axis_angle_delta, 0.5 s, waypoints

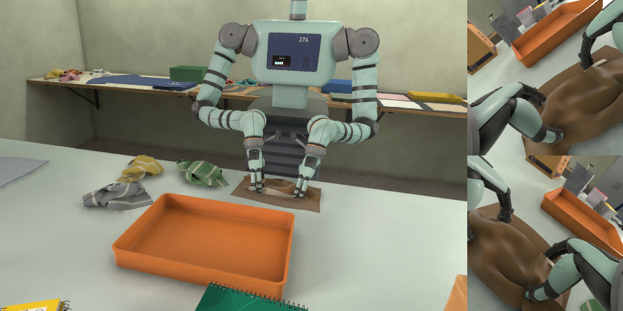R 396 -42 24, -15 21 -97, 99 0 -15, 58, tips 13 3 104, 17 74 106, 3 74 105. L 400 79 23, -15 -20 -97, -99 0 15, 49, tips 13 -7 104, 18 -71 106, 3 -66 105. Base. Camera 1283 77 470, -90 -22 -37, -25 97 3

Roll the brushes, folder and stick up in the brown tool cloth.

right position: 0.2 0.0 0.6; rotation: -0.02 1.00 0.00 11.5; gripper: 3.9; thumb: 0.0 1.1 0.0; index: 0.0 -0.6 0.0; middle: 0.0 -0.5 0.0
left position: 0.2 0.0 0.6; rotation: 0.00 1.00 0.02 11.7; gripper: 2.9; thumb: 0.0 -1.2 -0.1; index: -0.1 1.0 -0.1; middle: 0.0 0.4 0.0
base: 0.0 0.0 0.0
